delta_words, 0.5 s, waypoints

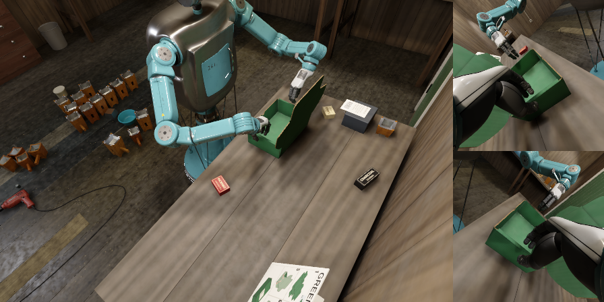R 68 887 769, 6 100 7, 65 -9 75, 28, tips 15 26 124, 21 69 125, 4 69 125. L 249 888 994, -5 100 -6, 59 8 80, 21, tips 16 -31 123, 21 -65 125, 4 -68 125. Base. Camera 1804, -7 79 61, 100 9 0

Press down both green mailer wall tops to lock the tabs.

R down 15 open 2t500499500i500500500m500501500 L right 1 down 15 tipaway 0 open 9t500507502i500496501m500498500 B500500500
